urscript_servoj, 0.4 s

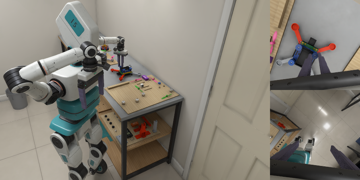R joints 155 42 -113 106 -39 102 -121, 318 -193 403, 0 0 -100, 0 -100 0, 128. L joints 83 138 -98 70 -80 80 -157, -82 745 85, 0 0 -100, -100 -4 0, 24. Torso joints 395. Base. Camera 881 -875 1020, -37 75 -54, 89 46 3
servoj([2.7124, 0.7392, -1.9687, 1.8480, -0.6873, 1.7756, -2.1107]) # right
rq_move(0) # right
servoj([1.4420, 2.4156, -1.7139, 1.2282, -1.4028, 1.3896, -2.7406]) # left
rq_move(207) # left
set_torso([0.395])
set_base([0.000, 0.000, 0.0000])

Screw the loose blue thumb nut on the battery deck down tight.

servoj([1.4247, 2.4141, -1.7177, 1.2280, -1.3850, 1.3804, -2.5423]) # left
rq_move(177) # left
set_base([0.000, 0.000, -0.0003])
